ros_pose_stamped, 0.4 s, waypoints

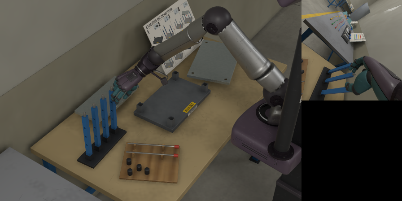R 612 278 317, 38 18 -91, 1 98 20, 38, tips 15 20 124, 24 73 125, 6 73 125, -9 40 66, -21 39 60. Base. Camera -532 1308 1564, 53 -56 -63, -73 -68 0
pose: {position: {x: 0.6117, y: 0.2775, z: 0.3165}, orientation: {x: 0.024, y: 0.976, z: 0.097, w: 0.192}}
gripper: {position: 0.0375}
thumb: {thumb_x: 0.0150, thumb_y: 0.0204, thumb_z: 0.1245}
index: {index_x: 0.0239, index_y: 0.0729, index_z: 0.1254}
middle: {middle_x: 0.0063, middle_y: 0.0730, middle_z: 0.1254}
ring: {ring_x: -0.0095, ring_y: 0.0402, ring_z: 0.0665}
little: {little_x: -0.0213, little_y: 0.0394, little_z: 0.0600}
base: {forward: 0.0000, left: 0.0000, turn_left: 0.000}

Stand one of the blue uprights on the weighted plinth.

pose: {position: {x: 0.7232, y: 0.2154, z: 0.3067}, orientation: {x: -0.104, y: 0.936, z: 0.038, w: 0.334}}
gripper: {position: 0.0383}
thumb: {thumb_x: 0.0151, thumb_y: 0.0203, thumb_z: 0.1245}
index: {index_x: 0.0238, index_y: 0.0733, index_z: 0.1254}
middle: {middle_x: 0.0066, middle_y: 0.0726, middle_z: 0.1254}
ring: {ring_x: -0.0095, ring_y: 0.0402, ring_z: 0.0666}
little: {little_x: -0.0211, little_y: 0.0394, little_z: 0.0601}
